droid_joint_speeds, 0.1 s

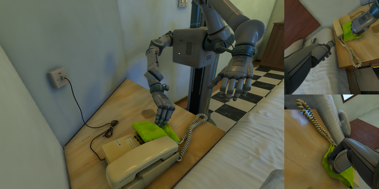R joints 90 -22 65 34 -37 -28 -52, 611 315 21, 41 19 -89, 0 98 21, 0, tips 15 39 118, 21 45 118, 5 42 120, -12 48 120, -28 50 106. L joints 156 -18 -54 130 -108 47 83, 409 438 143, 0 0 -100, -94 -35 0, 0, tips 65 -96 80, 23 -89 110, 5 -93 116, -14 -87 111, -33 -77 96. Torso joints 519. Camera 882 629 404, -44 -75 -49, -83 55 -9

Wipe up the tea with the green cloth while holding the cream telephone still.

[-0.22, 0.07, 0.57, 0.01, -0.84, -0.17, 0.31, 1.00, 0.000, 0.000, 0.000, 0.000, 0.000, 0.000, 0.000, 0.000, 0.000, 0.000, 0.000, 0.000, 0.000, 0.000, 0.000, 0.01, 0.00, 0.00, 0.00, 0.00, 0.00, 0.00, 1.00, 0.000, 0.000, 0.000, 0.000, 0.000, 0.000, 0.000, 0.000, 0.000, 0.000, 0.000, 0.000, 0.000, 0.000, 0.000, 0.000]
